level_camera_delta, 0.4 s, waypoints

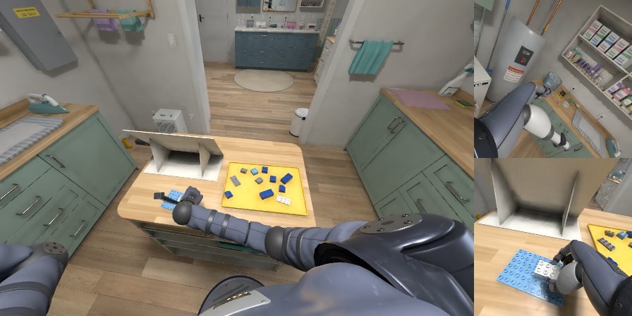R -235 663 347, -44 89 15, 31 0 95, 15, tips 15 26 124, 15 67 125, 6 45 63, -10 42 56, -22 42 51. L -657 136 40, -66 29 69, 71 -4 70, 96, tips 15 12 123, 21 -106 124, 4 -106 125, -13 -107 122, -28 -104 102. Base. Head -23 47. Camera 705, 0 74 68, 100 0 0

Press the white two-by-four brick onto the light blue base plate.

R500503500500500500485t501516496i502485495m500500500r500500500l500500500 L500500499 B500500500
